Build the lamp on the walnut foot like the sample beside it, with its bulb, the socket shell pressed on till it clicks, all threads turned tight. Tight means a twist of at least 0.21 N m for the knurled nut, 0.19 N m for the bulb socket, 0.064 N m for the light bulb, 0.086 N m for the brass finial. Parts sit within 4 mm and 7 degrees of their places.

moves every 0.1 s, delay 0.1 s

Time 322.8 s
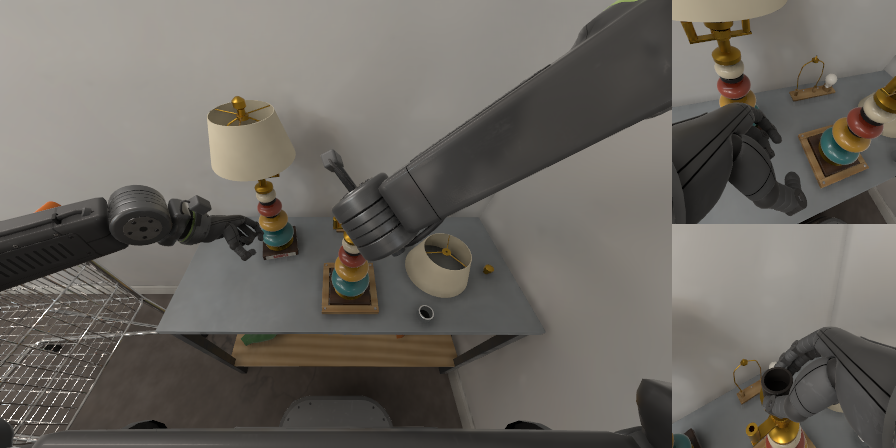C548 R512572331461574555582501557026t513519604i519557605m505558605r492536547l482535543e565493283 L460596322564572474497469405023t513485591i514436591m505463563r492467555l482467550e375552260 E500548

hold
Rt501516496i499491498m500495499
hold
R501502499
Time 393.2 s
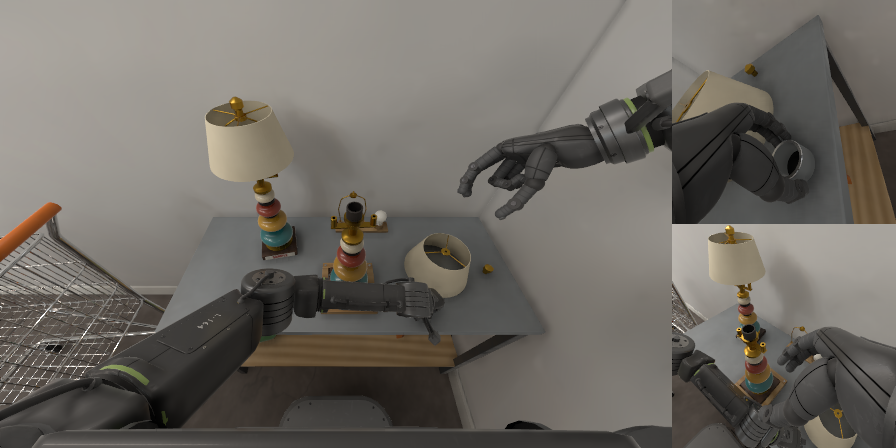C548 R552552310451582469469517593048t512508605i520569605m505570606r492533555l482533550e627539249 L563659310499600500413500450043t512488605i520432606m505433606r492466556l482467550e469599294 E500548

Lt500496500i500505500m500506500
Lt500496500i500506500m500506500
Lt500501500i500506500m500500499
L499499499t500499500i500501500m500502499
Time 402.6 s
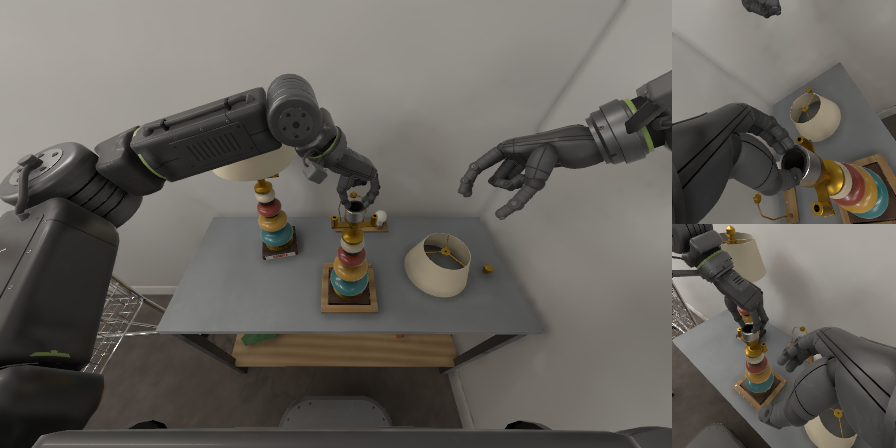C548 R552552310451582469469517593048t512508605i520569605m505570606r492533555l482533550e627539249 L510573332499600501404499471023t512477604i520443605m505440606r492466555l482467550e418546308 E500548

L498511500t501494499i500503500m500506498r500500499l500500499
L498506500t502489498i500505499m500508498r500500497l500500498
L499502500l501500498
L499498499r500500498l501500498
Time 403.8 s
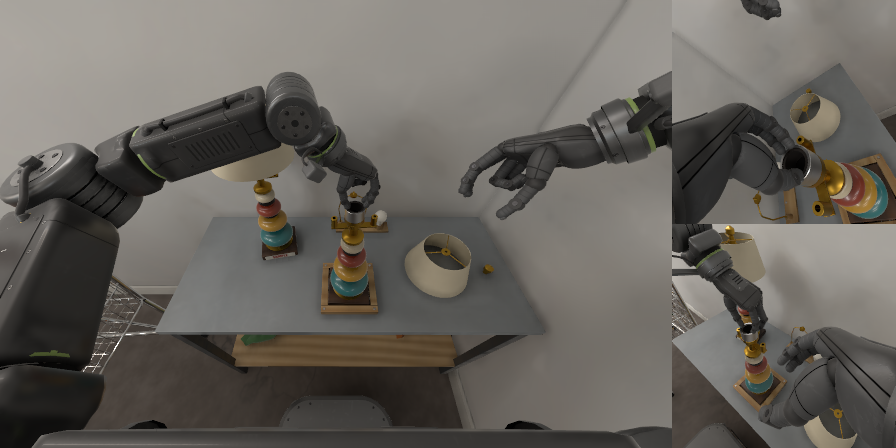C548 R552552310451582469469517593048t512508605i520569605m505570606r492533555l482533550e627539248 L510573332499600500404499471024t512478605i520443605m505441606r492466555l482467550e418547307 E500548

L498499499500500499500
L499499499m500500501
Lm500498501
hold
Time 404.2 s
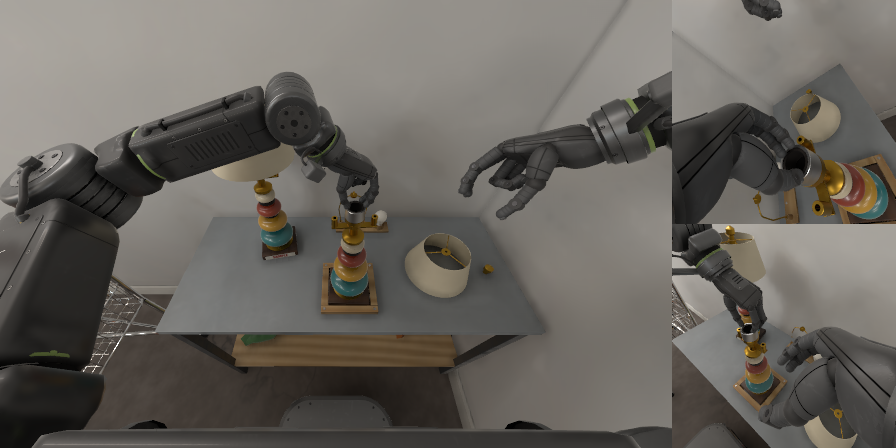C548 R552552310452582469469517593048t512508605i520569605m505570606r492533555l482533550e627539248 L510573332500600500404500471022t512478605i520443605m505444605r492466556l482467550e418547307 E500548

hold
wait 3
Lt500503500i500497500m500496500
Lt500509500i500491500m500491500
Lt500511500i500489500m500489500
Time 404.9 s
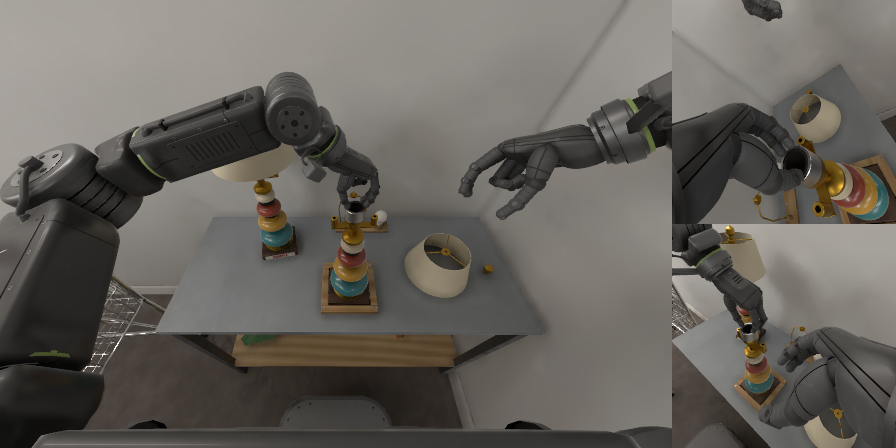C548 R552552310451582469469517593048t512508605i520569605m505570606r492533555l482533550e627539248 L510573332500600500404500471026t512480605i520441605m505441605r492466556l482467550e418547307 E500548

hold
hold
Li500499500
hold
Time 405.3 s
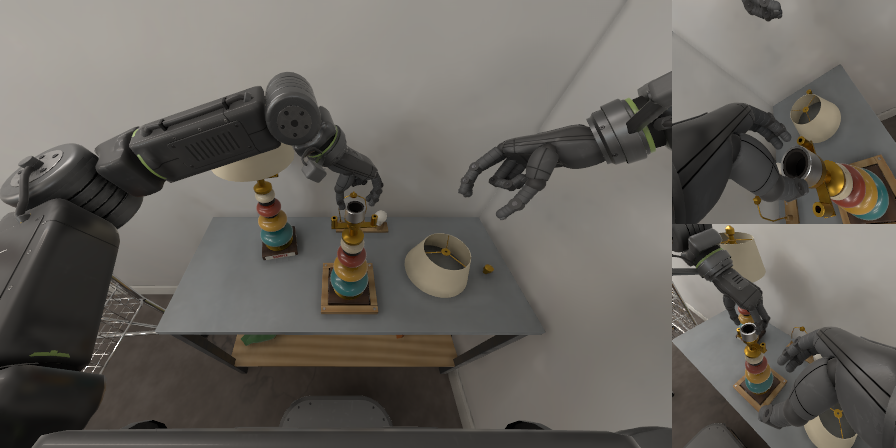C548 R552552310451582469469517593048t512508605i520569605m505570606r492533555l482533550e627539248 L510573332500600500404500471046t512490605i520431605m505432605r492466556l482467550e418547307 E500548

hold
L499501499
L499505499
L499509498
L498512498
L498511498
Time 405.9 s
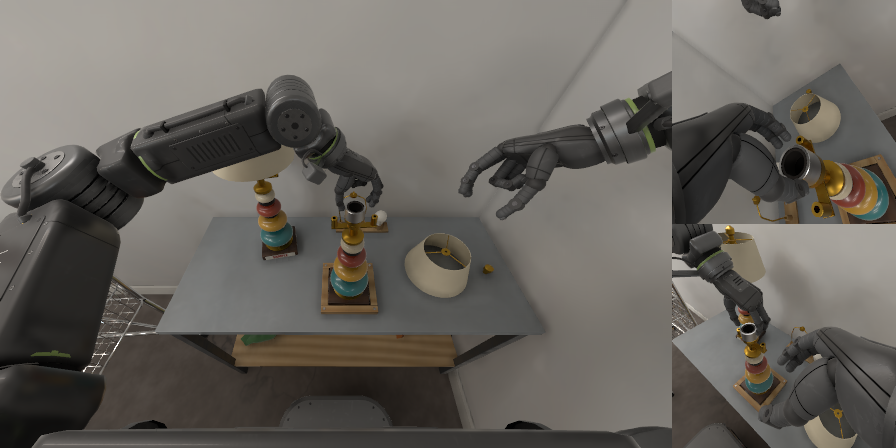C548 R552552310451582469469517593048t512508605i520569605m505570606r492533555l482533550e627539248 L510575332500600500404500471046t512490605i520431605m505432605r492466556l482467550e418548307 E500548

L498508499
hold
hold
Lt500496500i500504500m500504500
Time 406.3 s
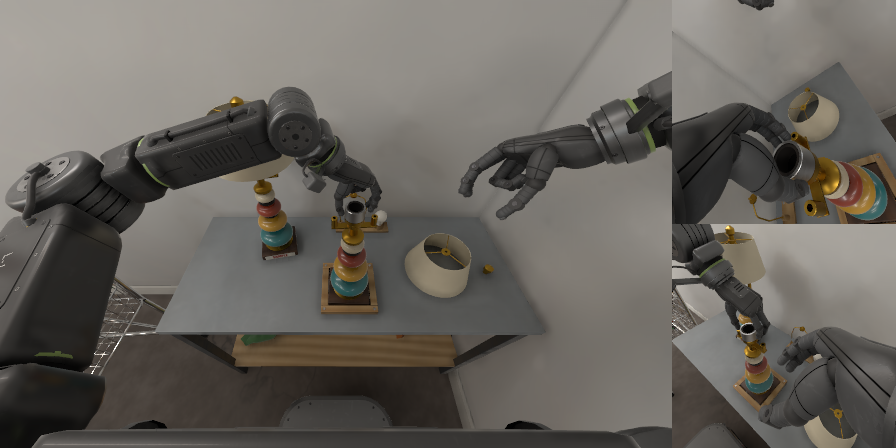C548 R552552310451582469469517593048t512508605i520569605m505570606r492533555l482533550e627539248 L510577332500600500404500471046t512490605i520431605m505432605r492466556l482467550e417549307 E500548

Lt500495500i500505500m500505500
Lt500495500i500505500m500505500
Lt500495500i500505500m500505500
Lt500501500i500506500m500505500
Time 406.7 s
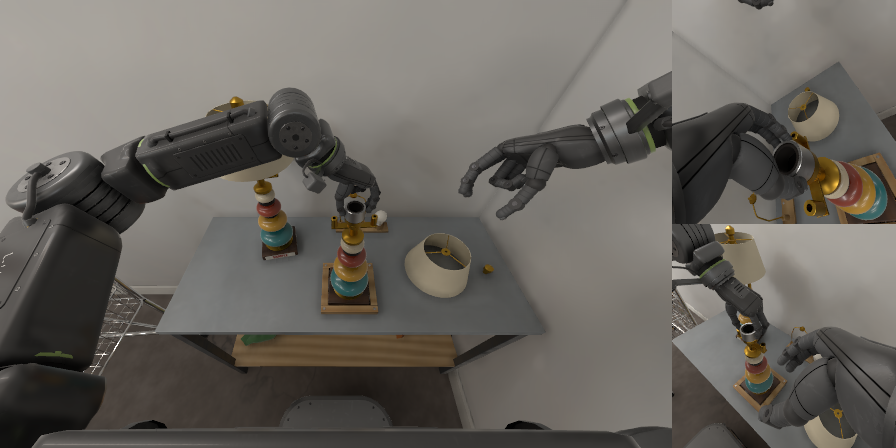C548 R552552310451582469469517593048t512508605i520569605m505570606r492533555l482533550e627539248 L510577332500600500404500471037t512486605i520436606m505436606r492466556l482467550e417549307 E500548

Lt500499500i500501500m500501500
Lt501494499i500502499m500502499r500500499
Lt501488498i499503499m500504498r500500498l500500498
Lt501486497i499505499m500506498r500500497
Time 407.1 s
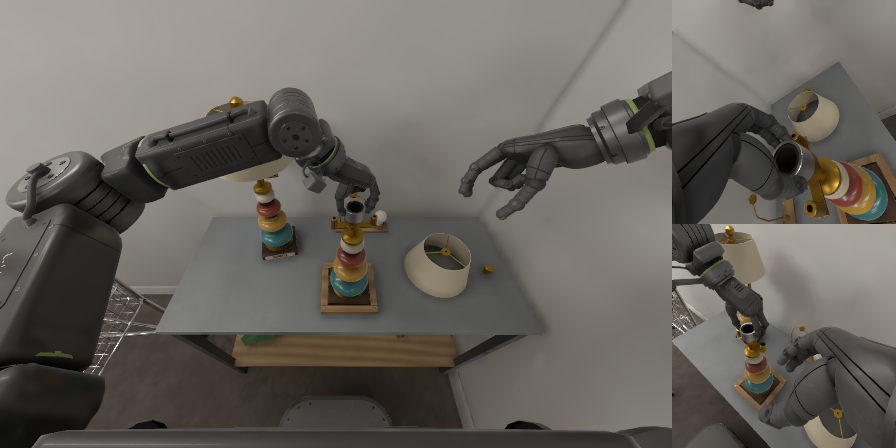C548 R552552310451582469469517593048t512508605i520569605m505570606r492533555l482533550e627539248 L510577332500600500404500471035t513485604i520438605m505437605r492466554l482467549e417549307 E500548

L499498499i499506499l501500498
L500497499i499507499m500507498r500500498l501500498
Lt501488498r500500498
Lr500500498l500500498
hold
Lt501487498r500500498l500500498
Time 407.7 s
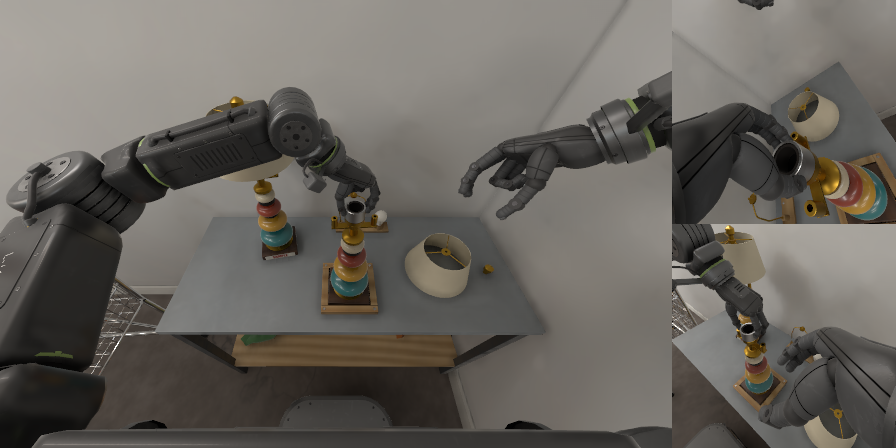C548 R552552310451582469469517593048t512508605i520569605m505570606r492533555l482533550e627539248 L510577332500600500404500471034t513485604i520439605m505438605r492466550l482467545e417549307 E500548

hold
Lr500500498l500499498
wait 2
R498509511502500497500t501497500i500504500m500504500 Lt500491499i500504499m500504499
R497519524503500495500 L499495499t500498500i500501500m500501500
R496530539505499492500t500497500 L499482499t500501500i500499500m500499500
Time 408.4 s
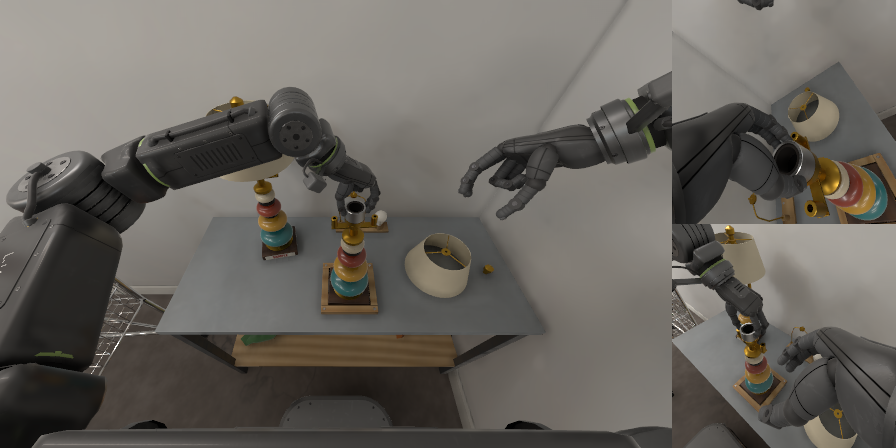C548 R552553311452583470469517594052t513507605i520571606m505572606r492533555l482533550e627538250 L510577332500600500404500471035t512486605i520439605m505438605r492466548l482466543e417549307 E500548

R496537548506499490500 L496467498t500501500i500498500m500498500
R496542552508500489500 L484459493499499498500t500501500i500498500m500498500
R497544554508500488500 L469461487498497496500t500504500i500495500m500495500r500500502l500500501
R496545554509500488500 L451472480497495494500i500494500m500495500r500500503l500501503
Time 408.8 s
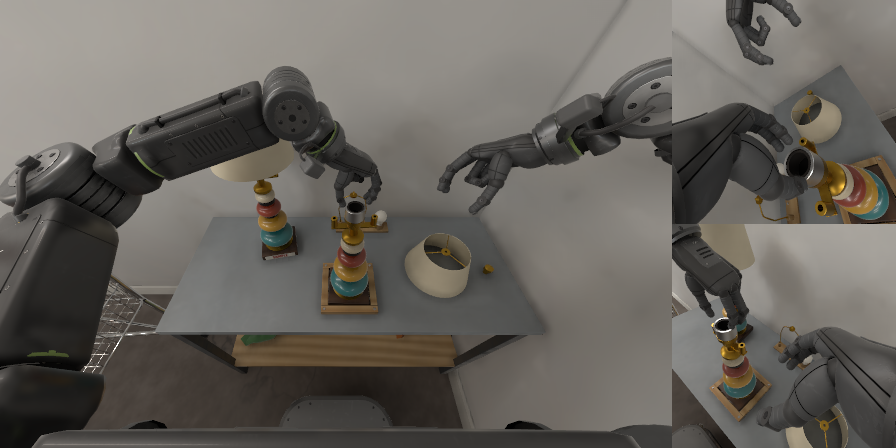C548 R551564326461588474470515594055t513505605i520573605m505573606r492533555l482533550e623533260 L508568331501600500404501470039t512487605i520436605m505436605r492466548l482466543e415545306 E500548

R496546554509501488500 L438483476496493492500r500501503e441504464
R497547553509501488500 L429491476493490492500r499499504l500501504
R498547552509502488500 L426494480489487491500r499499503
R499548552509502489500e476506542 L427494488484483491500r500499503l500500502
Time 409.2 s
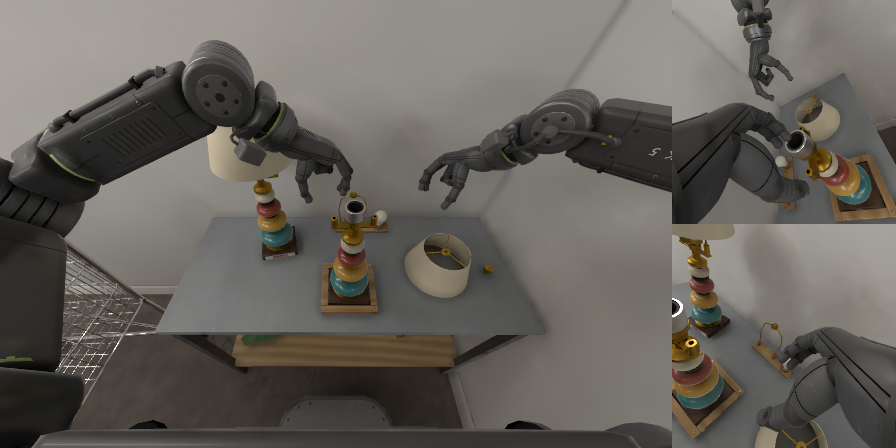C548 R551579344473594481472510595056t512505605i520573605m505573606r492533555l482533550e617530272 L490562324509599496408507463047t512491605i520431605m505431605r492466553l482468547e396547293 E500548

R499550551508502489500e475513542 L430494497480479491500l501500501
R498552550508502490500 L437493505478476491500l501500501
R498554548507503490500 L444493510477475491500l500500501
R497556545507502491500 L454494511479477491500
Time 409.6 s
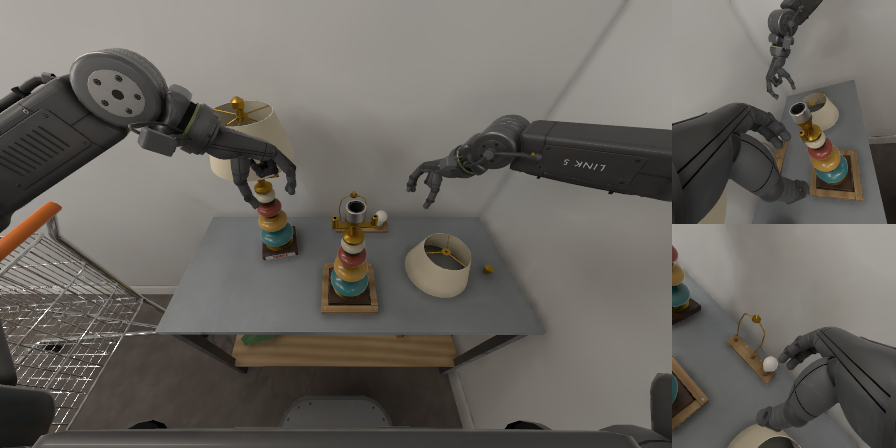C548 R552595360484598489474506596056t512505605i520573605m505573606r492533555l482533550e609534285 L470560323522595480419506442047t512491605i520431605m505431605r492466555l482468549e384549279 E500548

R496557543506502491500 L464494510483481492500
R495559541506502492500 L478496506489488494500
R494559539505502493500
R494559538505502494500 L496499500
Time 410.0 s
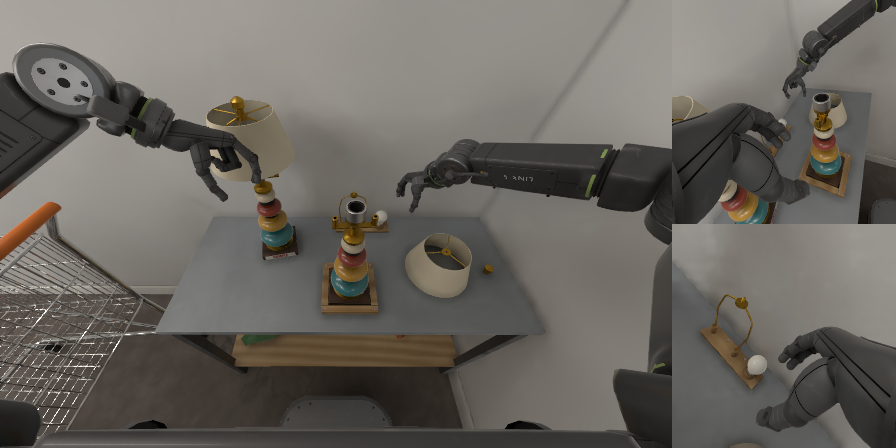C548 R551613374493600495477503597056t512505605i520573605m505573606r492533555l482533550e598542297 L459558326535588469432501426047t512491605i520431605m505431605r492466555l482468550e380550274 E500548

R494557535505501494500e457536530
R495548529504501495500
R495537522503501496500
R497522513
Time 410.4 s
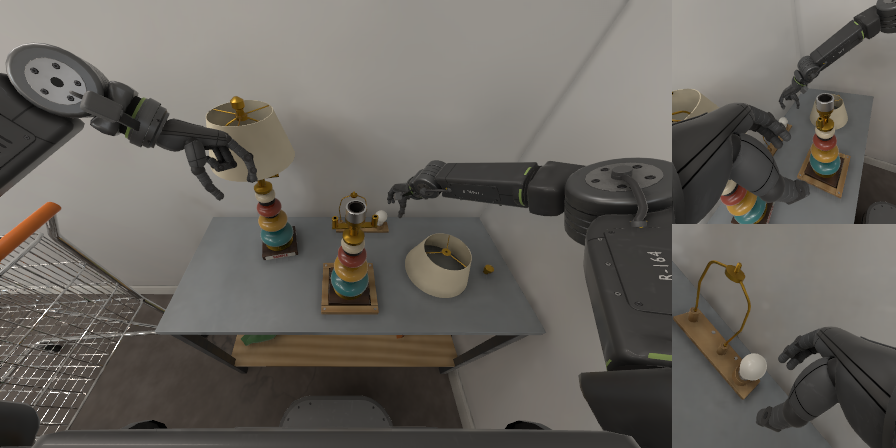C548 R549630385498600498478501598056t512505605i520573605m505573606r492533555l482533550e587552305 L459558326536588468433501426047t512491605i520431605m505431605r492466555l482468550e380550273 E500548

hold
hold
hold
R501500499501500500500
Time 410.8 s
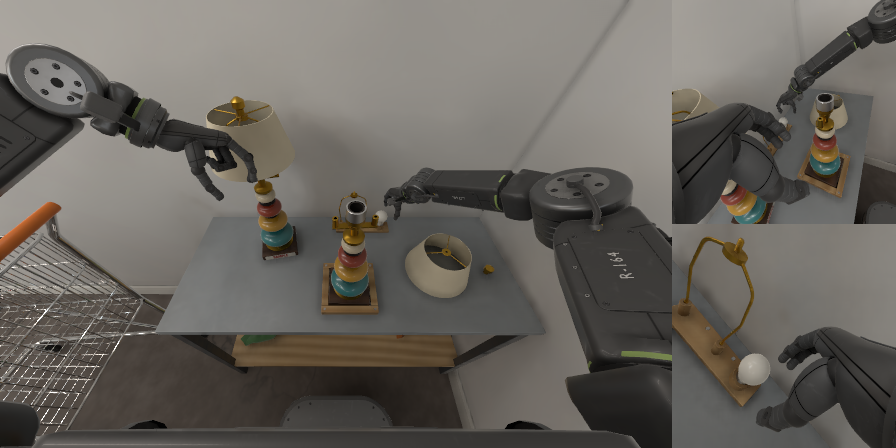C548 R548634388500600500479500598056t512505605i520573605m505573606r492533555l482533550e584555306 L459558326536588468433501426047t512491605i520431605m505431605r492466555l482468550e380550273 E500548

hold
hold
hold
hold
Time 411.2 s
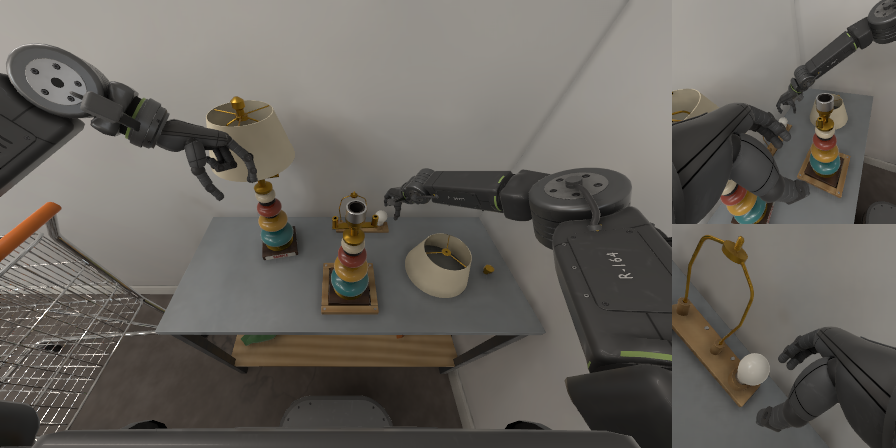C548 R549634388500600500479500598056t512505605i520573605m505573606r492533555l482533550e584555306 L459558326536588468433501426047t512491605i520431605m505431605r492466555l482468550e380550273 E500548

hold
L502499499
R502498498 L503499498
hold
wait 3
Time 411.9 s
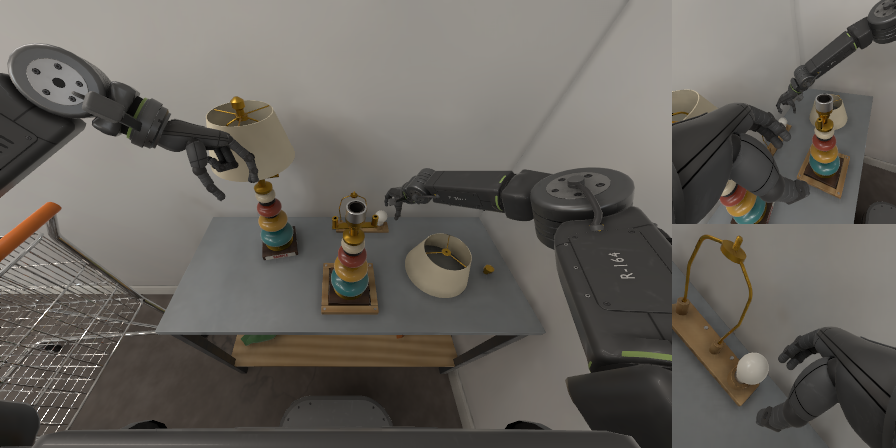C548 R549634388500600500479500598056t512505605i520573605m505573606r492533555l482533550e585555306 L459558326536588468433501426047t512491605i520431605m505431605r492466555l482468550e380550273 E500548

R491508507
R483516514
R479524517
R482528515
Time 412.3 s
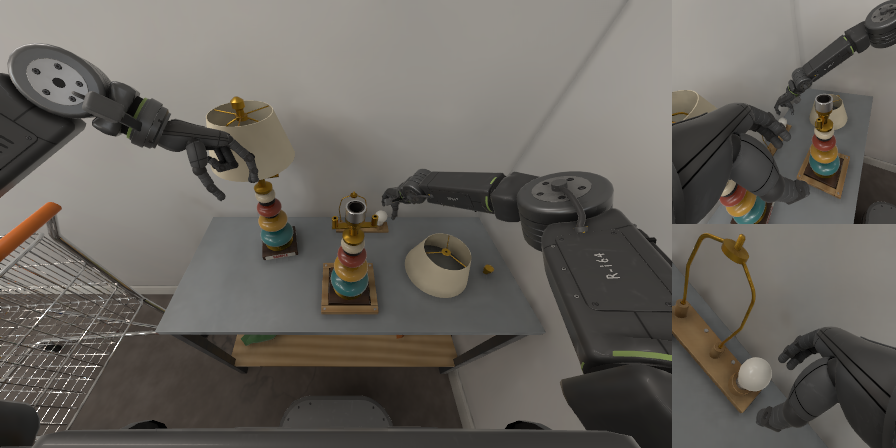C548 R545638391500600500478500598056t512505605i520573605m505573606r492533555l482533550e579559308 L459558326536588468433501426047t512491605i520431605m505431605r492466555l482468550e380550273 E500548

R489528509 L500500499
R495526504
R499518500
hold
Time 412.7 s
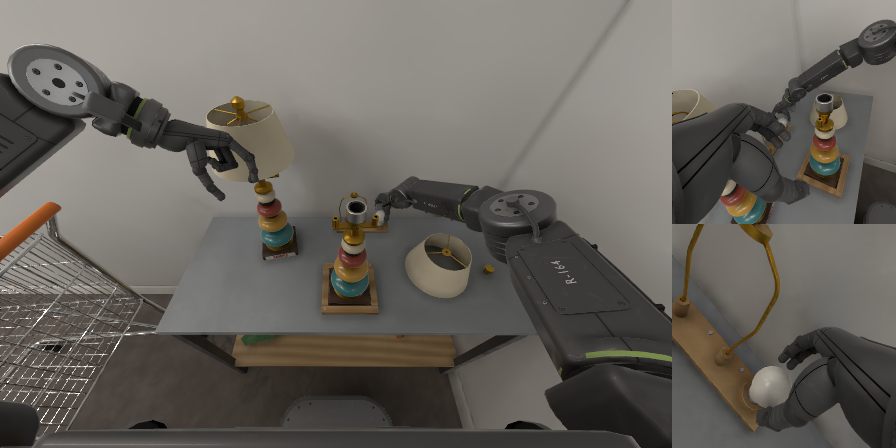C548 R542646394500600500478500598056t512505605i520573605m505573606r492533555l482533550e571568309 L459558326536588468433501426047t512491605i520431605m505431605r492466555l482468550e380550273 E500548

R500503498
Rt500502500i500498500m500497500
Rt500504500i500496500m500495500
Rt500504500i500496500m500495500
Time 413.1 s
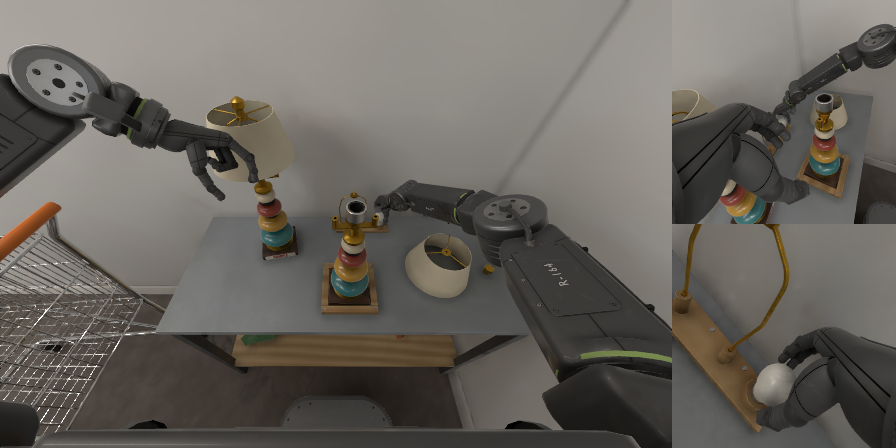C548 R542647394500600500479500598052t513507605i520571605m505571606r492533555l482533550e571569309 L459558326536588468433501426047t512491605i520431605m505431605r492466555l482468550e380550273 E500548

Rt500504500i500496500m500495500
Rt500504500i500495500m500495500
Rt500504500i500495500m500494500
Rt500504500i500495500m500494500
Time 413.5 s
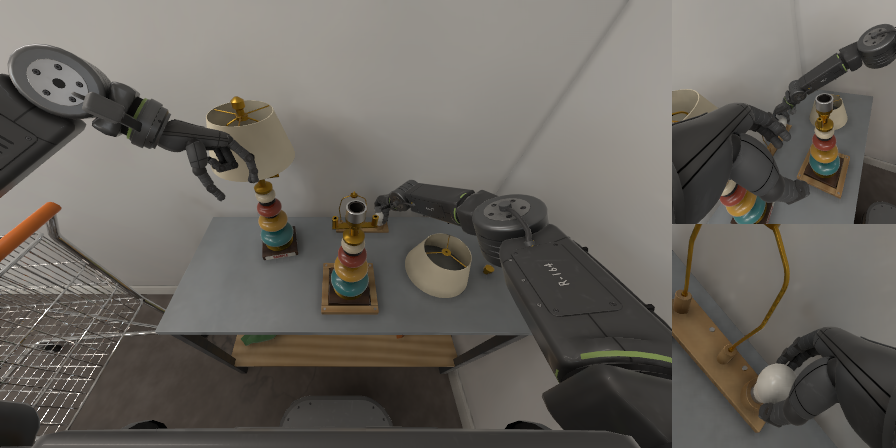C548 R542647394500600500479500598041t513511605i520565606m505565606r492533555l482533550e571569309 L459558326536588468433501426047t512491605i520431605m505431605r492466555l482468550e380550273 E500548

Rt500499500i500495500m500499500
Ri500495500
Rt500504500i500499500m500497499
Rt501511499i500498499m500495498r500501498l500500499
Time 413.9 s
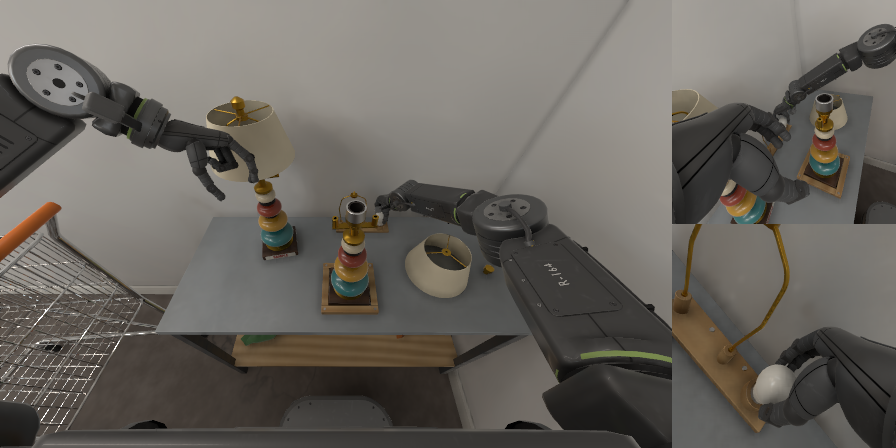C548 R542647394500600500479500598040t513510605i520562606m505563606r492533555l482533550e571569309 L459558326536588468433501426047t512491605i520431605m505431605r492466555l482468550e380550273 E500548

Rr500500497l500500498
R500497498i500497499l501500498
R500487498t500509499i499495499m500494499r500500498l501500498
R501476498t500509499r500500498l501500498
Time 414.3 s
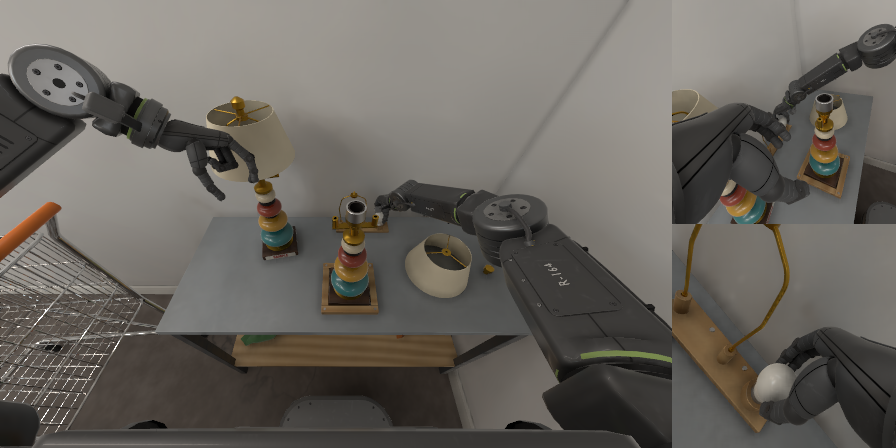C548 R542647394500600500479500598038t513512605i520563605m505562605r492534553l483533548e571568309 L459558326536588468433501426047t512491605i520431605m505431605r492466555l482468550e380550273 E500548

R501469498t500510499r500500498l500500498
R501470498r500500498l500500498
R500478498r500500498l500500498
Rr500500498
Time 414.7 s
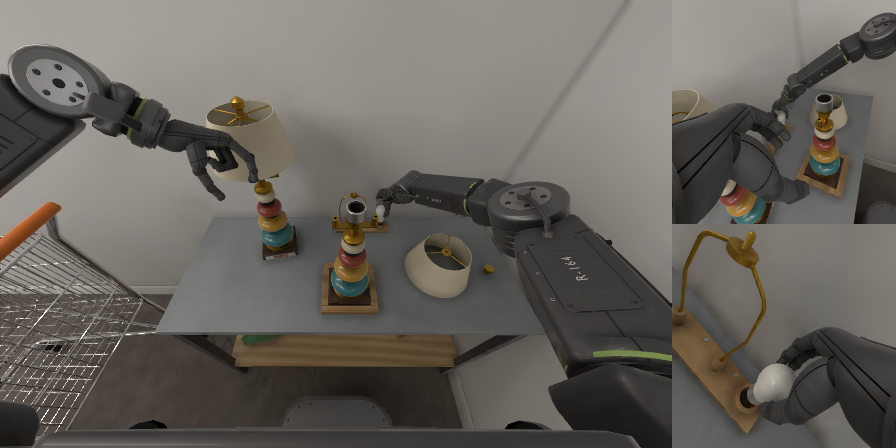C548 R542638394500600500478500598038t513512605i520563605m505562605r492533550l482533545e575562309 L459558326536588468433501426047t512491605i520431605m505431605r492466555l482468550e380550273 E500548

Rt500511499i500495500r500501498l500501498
Rt500511498
Rm500493498
Ri499494499r499501499l500501499
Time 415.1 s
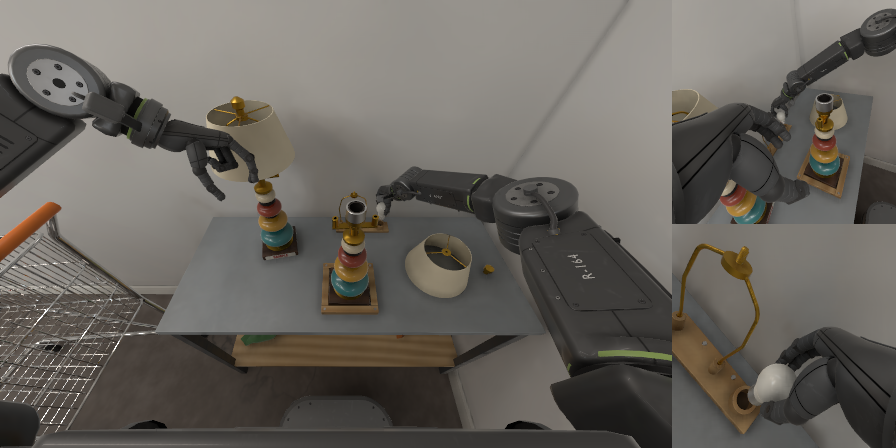C548 R542637394500600500479500598037t513512604i520562606m505562605r492534548l482534543e575561309 L459558326536588468433501426047t512491605i520431605m505431605r492466555l482468550e380550273 E500548

R500497496t501512499
R496486490499497502500
R491473481499495503500r500501499
R485458472498492505500t501513498
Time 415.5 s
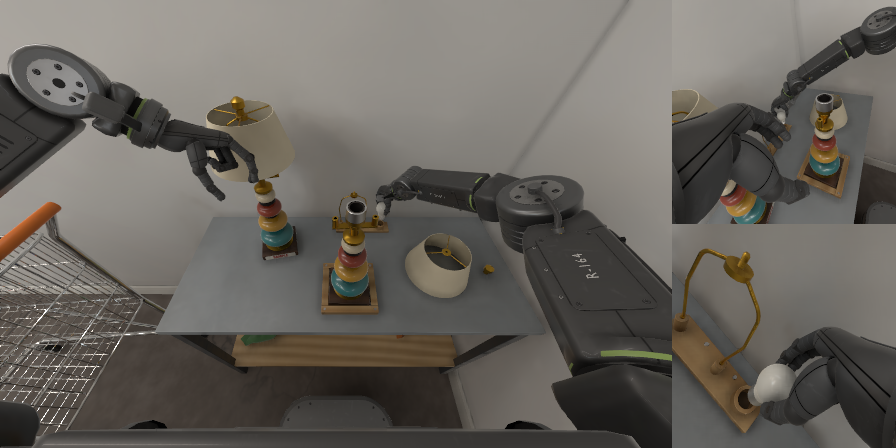C548 R541634392499600500476500597037t513512605i520562605m505562605r491535547l482535543e578558308 L459558326536588468433501426047t512491605i520431605m505431605r492466555l482468550e380550273 E500548

R481449466498490507500
R479443462497489507500e530463486
R478441462497489507500e526466486
R479439464497491506500e522466485
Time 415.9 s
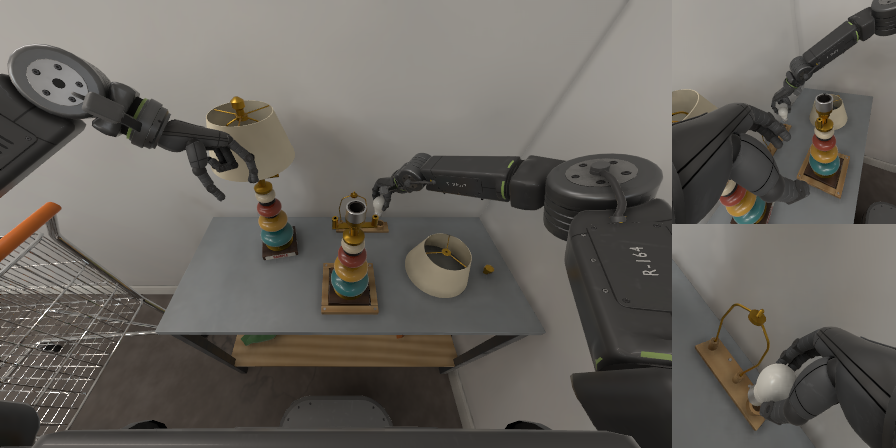C548 R534615380491600497465500594037t513512604i520562605m505562605r492536547l482535543e587546304 L459558326536588468433501426047t512491605i520431605m505431605r492466555l482468550e380550273 E500548

R480437466497493505500e517467486
R481434469498496502500
R482432472499498500500
R483431475501501498500
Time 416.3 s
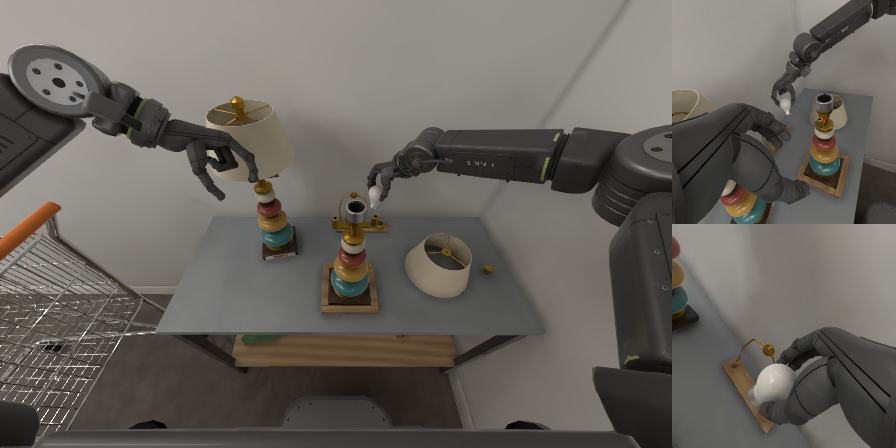C548 R528598372489599495461500592037t513513604i520562605m505562605r492536547l482535543e592535299 L459558326536588468433501426047t512491605i520431605m505431605r492466555l482468550e380550273 E500548

R484431476502502496500
R484433473502501495500e496460486
R483436467502498495500
R481443458502494495500
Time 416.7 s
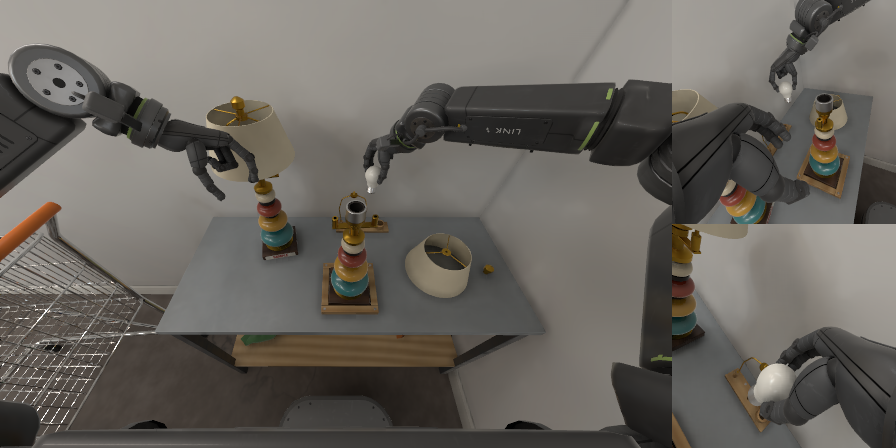C548 R523575363494600498461500592037t513513604i520562605m505562605r492536547l482535543e592523295 L459558326536588468433501426047t512491605i520431605m505431605r492466555l482468550e380550273 E500548

R479450450502489496500
R479458443501485496500
R479464439501482497500
R479469439501481497500e507484483
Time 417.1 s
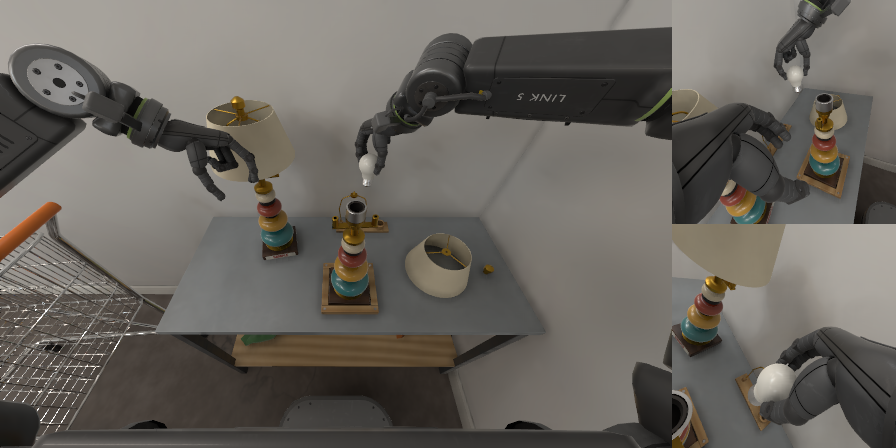C548 R517563349498600499450500587037t513513604i520562605m505562605r492536547l482535543e594515289 L459558326536588468433501426047t512491605i520431605m505431605r492466555l482468550e380550274 E500548

R480474442501481498500e505486485
R484487454500485498500
R489500467500489499500
R494506481
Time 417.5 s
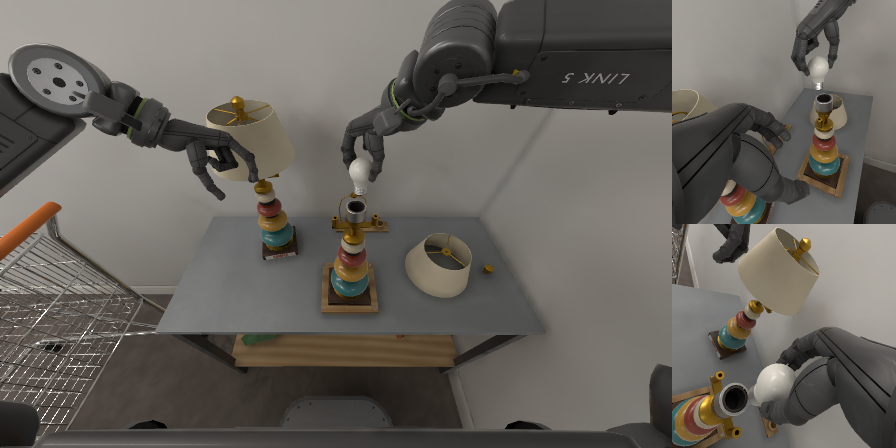C548 R511558333500600501435500576037t513513604i520562605m505562605r492536547l482535543e595511285 L459558326536588468433501426047t512491605i520431605m505431605r492466555l482468550e381550274 E500548

hold
hold
hold
hold
R501503499
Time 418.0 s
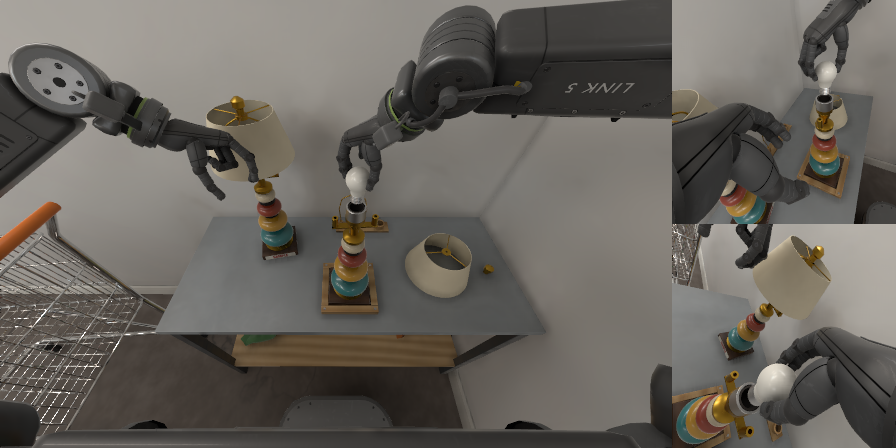C548 R510559331500600500434500575037t513513604i520562605m505562605r492536547l482535543e596512285 L459558326536588468433501426047t512491605i520431605m505431605r492466555l482468550e380550274 E500548

R501506500
R501509500
R501510499
R500511499
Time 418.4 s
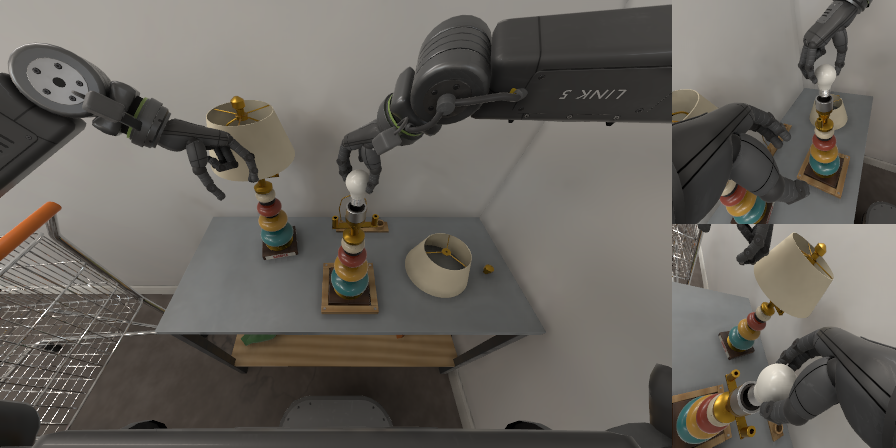C548 R510561332500600500434500575037t513513604i520562605m505562605r492536547l482535543e596512286 L459558326536588468433501426047t512491605i520431605m505431605r492466555l482468550e380550274 E500548

R500511499
R500511499
R501511499
R501508499
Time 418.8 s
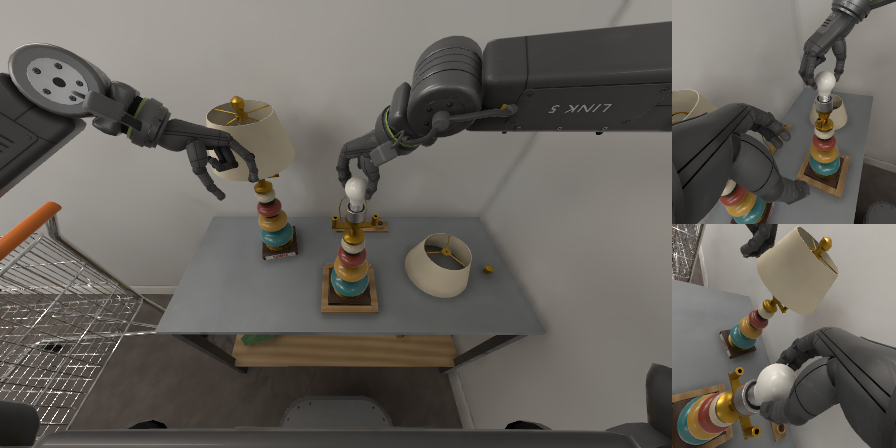C548 R510565332500600500434500575037t513513604i520562605m505562605r492536547l482535543e596514287 L459558326536588468433501426047t512491605i520431605m505431605r492466555l482468550e380550274 E500548

hold
hold
hold
hold
R500501498500508500500
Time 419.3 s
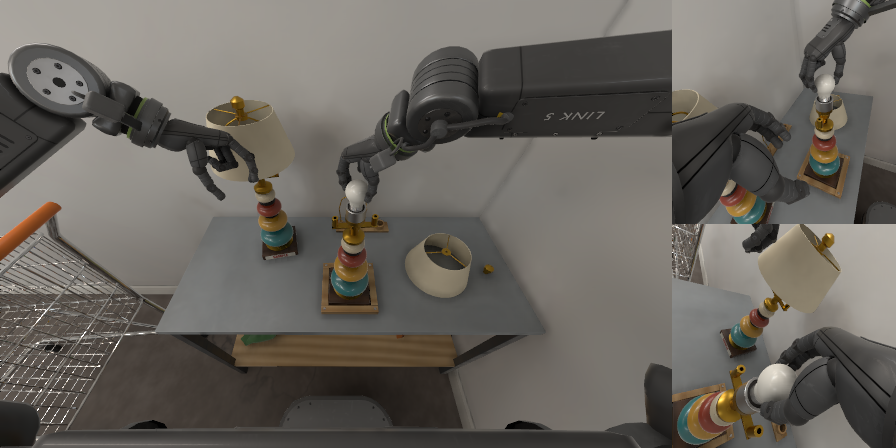C548 R510566332500600500434500575037t512513604i520562605m505562605r492536547l482535543e596514287 L459558326536588468433501426047t512491605i520431605m505431605r492466555l482468550e380550274 E500548

R500501498499518500500e490486498
R500501498499538500500
R500501498499555500500
R500501498500568500500e443458499
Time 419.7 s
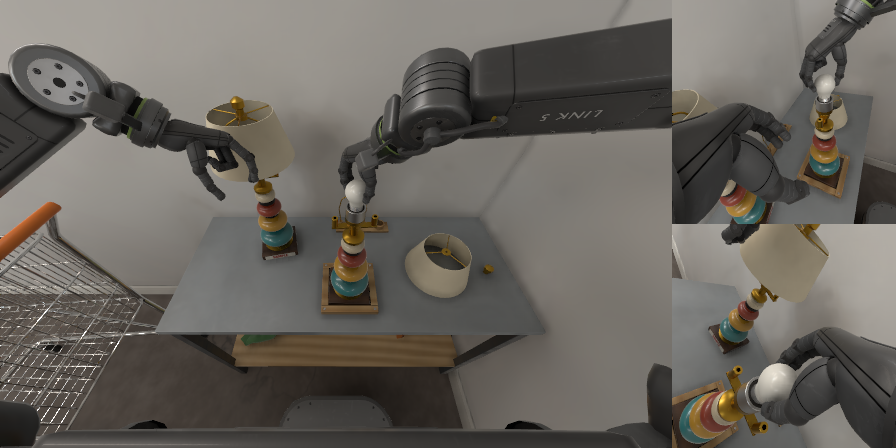C548 R510566332500600498460502592036t512513604i520562605m505562605r492536547l482535543e590508286 L459558326536588468433501426047t512491605i520431605m505431605r492466555l482468550e380550274 E500548

R500500498501574499500e426451493
R500500499502577499500e413451487
R500499498502578498500t503511499i499494499e407460484
R500499498501578498500e405471482
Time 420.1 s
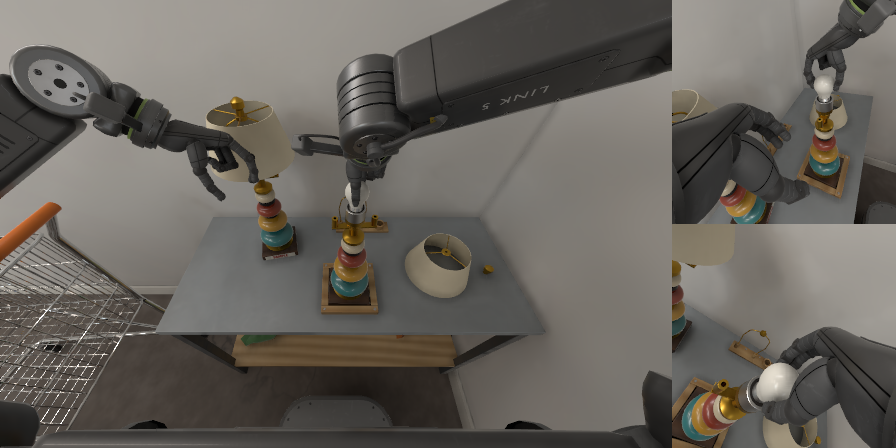C548 R510567332499600498538502592036t512514604i520562605m505563605r492536547l482535543e567494284 L459558326536588468433500426047t512491605i520431605m505431605r492466555l482468550e380550274 E500548

R500499498501576498500e411484485
R499499499501563499500e425493486
R499499498502545499500t502508499i500495499m500494499e443498488
R499499498501520500500t500503500i500498500m500498500e474500494
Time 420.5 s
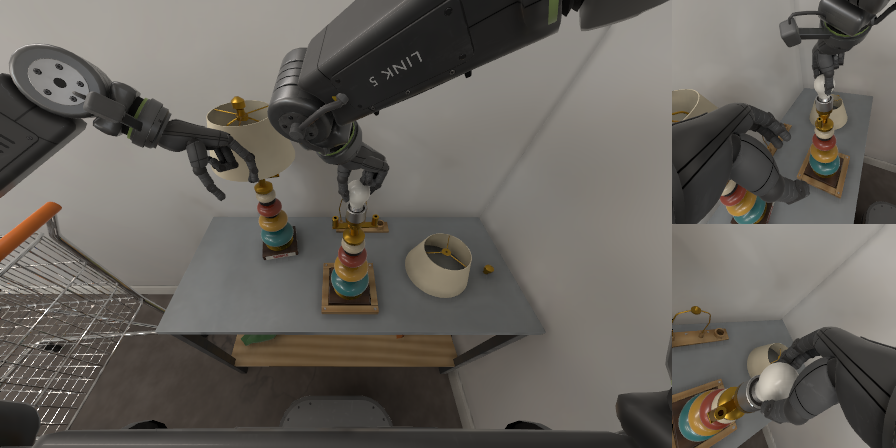C548 R511566332500600499591500541036t513514604i520563605m505563605r492536547l482535543e543489279 L459558326536588468433501426047t512491605i520431605m505431605r492466555l482468550e381550274 E500548

R500499498501496500500t500499500i500501500m500501500e504501503
R500500499500468500500t500498500e531499505
R501500499500447500500t500498500i500501500m500501500
R500500499500432501500t500497500i500502500m500501500e568503505
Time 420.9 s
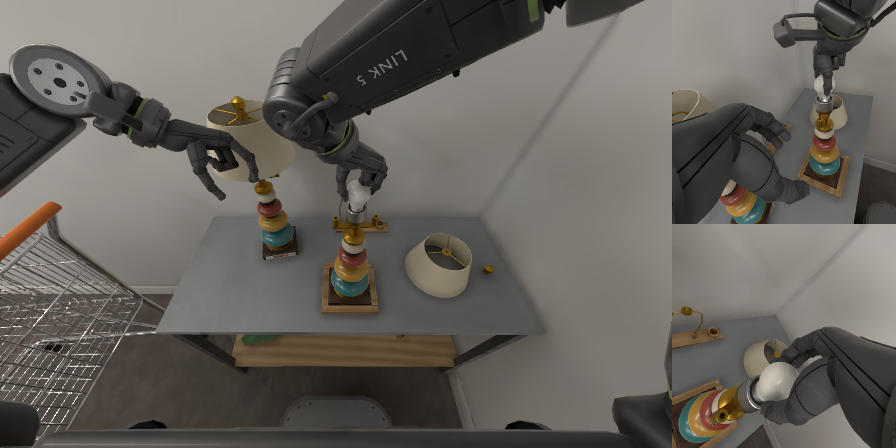C548 R511567332500600499579500561040t512513604i520565606m505565606r492536547l482535543e548489279 L459558326536588468433501426047t512491605i520431605m505431605r492466555l482468550e381550274 E500548

R500498498500426501500t500497500i500503500m500503500
R501499498500424501500t500498500i500503500r500500501l500500501
R501499498501423501500r500500503l500499503
R501499498501423501500r500499503
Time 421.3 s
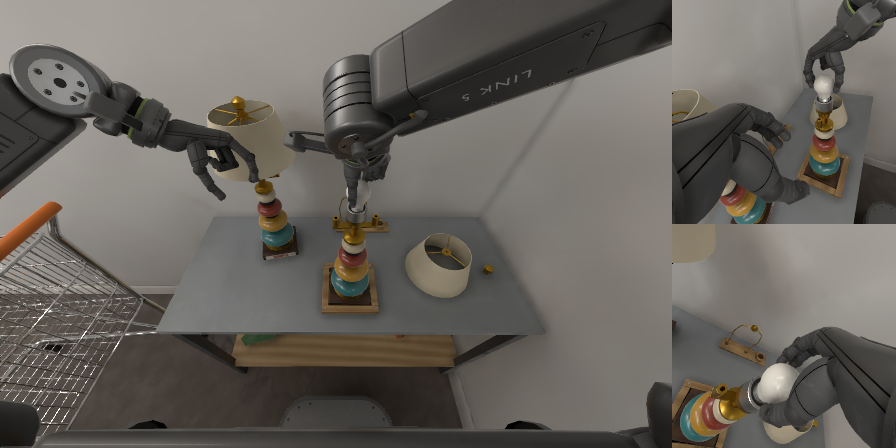C548 R510567332501600498500502600045t512510604i520568606m505568606r492536549l482534544e572493281 L459558326536588468433501426047t512491605i520431605m505431605r492466555l482468550e381550274 E500548

R501499498501426501500r500498505l501498504e569542508
R502499499501439502500r500500503l500500503
R502499500501456502500t500503500i500497500m500497500r500499505l500499504
R501499500501481502500t500505500i500495500m500494500
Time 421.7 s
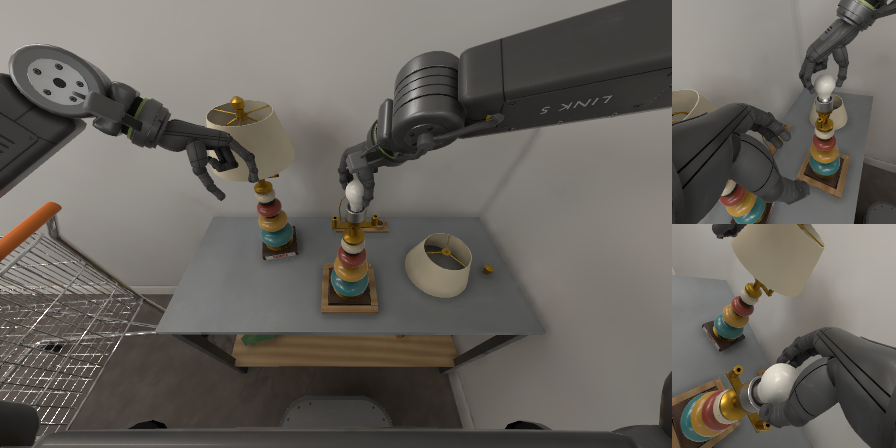C548 R510567331501600499443501582045t512510604i520568606m505567606r492534553l482533548e591504283 L459558326536588468433501426047t512491605i520431605m505431605r492466555l482468550e380550274 E500548

R501500500500505501500t500505500i500495500
R500500499500532500500t500501500i500494500m500494500e474475494
R500500499500554499500t500499500i500494500m500499500
R500499499500568499500t501502500i500499500m500498499e436458491
